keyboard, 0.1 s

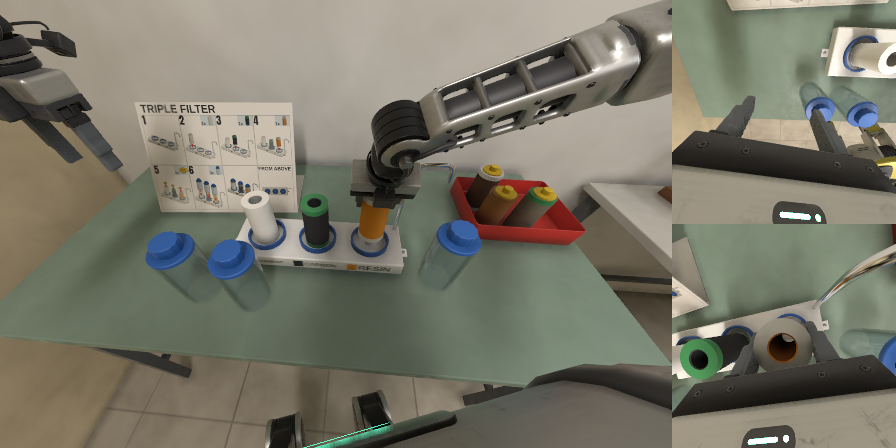R 84 320 352, 3 91 42, 100 0 -8, 59. L -400 198 324, 0 100 0, 96 0 -27, 77. Base. Head -12 48. Camera 490, 0 74 67, 100 0 0

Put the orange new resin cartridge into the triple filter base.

R> f4 x10
